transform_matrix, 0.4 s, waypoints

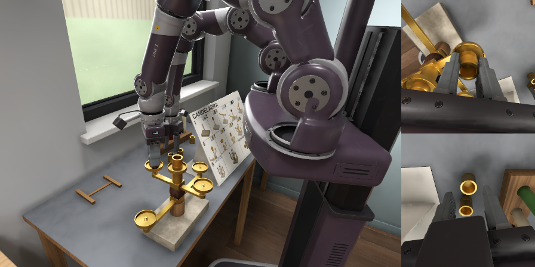R 422 -252 74, 0 0 -100, 95 -32 0, 44. L 404 43 201, 0 0 -100, 46 -89 0, 28. Base. Camera 216 614 582, 8 -89 -44, -99 -12 5
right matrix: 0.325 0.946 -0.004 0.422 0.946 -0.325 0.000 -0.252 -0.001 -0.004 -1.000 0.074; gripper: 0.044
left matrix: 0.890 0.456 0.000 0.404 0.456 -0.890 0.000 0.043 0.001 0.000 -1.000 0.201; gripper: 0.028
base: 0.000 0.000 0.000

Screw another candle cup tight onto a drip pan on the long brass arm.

right matrix: 0.325 0.946 -0.004 0.422 0.946 -0.325 0.000 -0.252 -0.002 -0.004 -1.000 0.074
left matrix: 0.753 0.658 -0.001 0.405 0.658 -0.753 0.001 0.043 0.000 -0.001 -1.000 0.201; gripper: 0.043
base: 0.000 0.000 0.001
